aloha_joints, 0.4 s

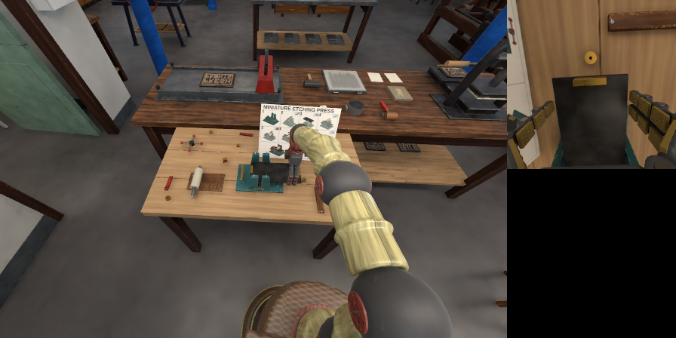R joints -14 17 70 36 0 58 -86, 675 158 62, -1 -1 -100, -98 -17 1, 132. Torso joints 276. Base. Head 13 53. Camera 51 211 899, 58 14 -80, 23 -97 0
[-0.240, 0.296, 1.221, 0.625, -0.004, 1.005, -1.503, 1.00, 0.276, 0.000, 0.000, 0.000, 0.231, 0.926]

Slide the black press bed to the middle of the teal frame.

[-0.241, 0.294, 1.233, 0.609, -0.005, 1.012, -1.502, 0.66, 0.276, 0.000, 0.000, 0.000, 0.231, 0.926]
